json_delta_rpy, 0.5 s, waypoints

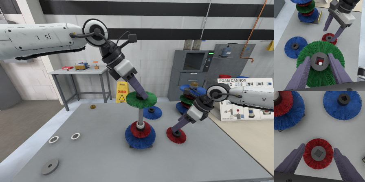R 556 -181 84, 25 32 -91, 79 -62 0, 78. L 518 21 289, 28 -49 -82, -87 -49 0, 49. Base. Camera 162 9 470, 90 8 -43, 9 -100 0

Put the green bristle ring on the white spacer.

{"right": {"position": {"x": 0.1, "y": 0.0, "z": 0.1}}, "left": {"position": {"x": -0.1, "y": 0.3, "z": -90.4}, "rotation": {"roll": 0.0, "pitch": 0.0, "yaw": 0.5}, "grip": 0.30}, "base": {"forward": -0.1, "left": 0.0, "turn_left": 0.0}}
